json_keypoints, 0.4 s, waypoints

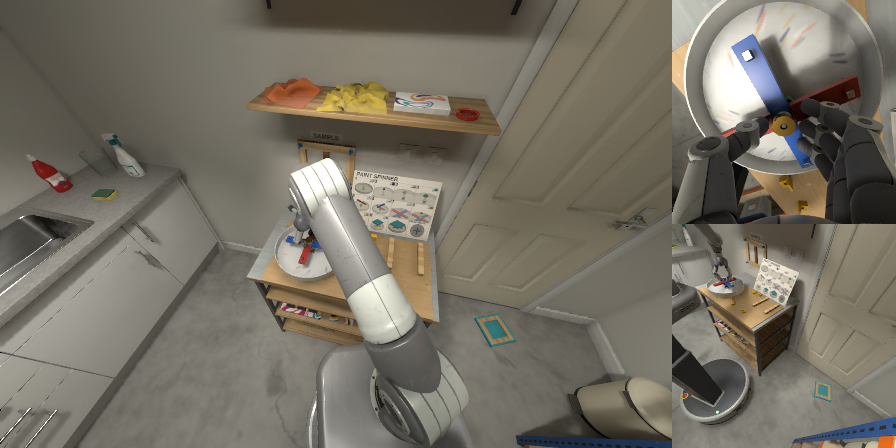R 659 211 961, 0 -1 -100, 68 -73 0, 40, tips 0 -33 176, 30 30 178, 0 31 178, -30 31 178. Base. Camera 19 150 1759, 67 -6 -74, -9 -100 0
{"arm": {"points": [659.2, 212.0, 1081.2, 638.5, 233.3, 961.1, 679.5, 189.2, 961.3], "thumb": [0.0, -32.7, 175.5], "index": [30.3, 30.4, 177.7], "middle": [0.0, 30.8, 177.9], "ring": [-30.3, 30.7, 178.2]}, "base": [0.0, 0.0, 0.000]}

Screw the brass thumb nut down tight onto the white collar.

{"arm": {"points": [663.0, 209.7, 1081.8, 632.1, 207.6, 962.0, 692.9, 210.8, 961.7], "thumb": [0.0, -33.5, 175.8], "index": [30.3, 30.3, 177.7], "middle": [0.0, 30.3, 177.2], "ring": [-30.3, 30.0, 177.4]}}
